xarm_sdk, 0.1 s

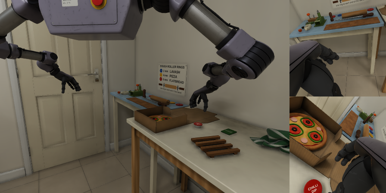R 389 -414 114, 1 1 -100, 71 71 1, 70, tips 15 4 124, 24 90 125, 5 90 125, -15 90 122, -37 88 109. L 398 401 175, -12 -33 -94, -94 35 0, 96, tips 15 12 123, 26 -105 124, 5 -106 125, -16 -106 122, -40 -102 103. Base. Camera -539 -265 370, 96 17 -22, 18 -98 2
right.set_servo_cartesian([389.4, -413.9, 113.8, 179.5, 0.1, 135.0])
right.set_gripper_position(621)
right.move_thumb(15.3, 4.4, 124.4)
right.move_index(24.4, 89.5, 125.3)
right.move_middle(5.0, 89.6, 125.0)
right.move_ring(-14.6, 89.7, 121.7)
right.move_little(-36.7, 88.1, 109.4)
left.set_servo_cartesian([398.5, 400.8, 175.0, 179.8, -20.4, -110.3])
left.set_gripper_position(850)
left.move_thumb(15.3, 12.3, 123.0)
left.move_index(25.9, -105.5, 124.4)
left.move_middle(5.0, -106.2, 125.3)
left.move_ring(-16.1, -106.3, 121.7)
left.move_little(-39.7, -102.0, 103.2)
base.move(0.0, 0.0, 0.0)

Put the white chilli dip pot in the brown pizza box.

right.set_servo_cartesian([390.2, -414.6, 114.2, 179.6, 0.1, 135.0])
right.set_gripper_position(624)
right.move_thumb(15.4, 4.4, 124.4)
right.move_index(24.7, 89.4, 125.3)
right.move_middle(5.0, 89.9, 125.0)
right.move_ring(-14.9, 89.9, 121.7)
right.move_little(-37.5, 90.2, 109.2)
left.set_servo_cartesian([399.3, 400.3, 175.3, 180.0, -20.4, -110.2])
left.move_thumb(15.1, 12.4, 123.2)
left.move_index(25.9, -105.4, 124.4)
base.move(-1.3, 8.0, -1.8)
